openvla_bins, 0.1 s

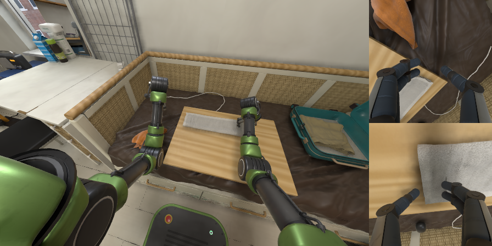R 415 16 860, -2 48 88, -98 -19 8, 43, tips 0 -31 145, 12 30 146, -12 30 146. L -148 -109 794, -4 56 83, -31 -79 52, 40, tips 0 29 145, 12 -28 147, -12 -28 146. Base. Head 14 48. Camera 719, 0 -67 -74

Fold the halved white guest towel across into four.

128 130 132 124 126 130 88 128 128 128 128 128 128 128 128 128 128 128 128 128 128 128 82 128 128 128 128 128 128 128 128 128 128 128 128 128 128
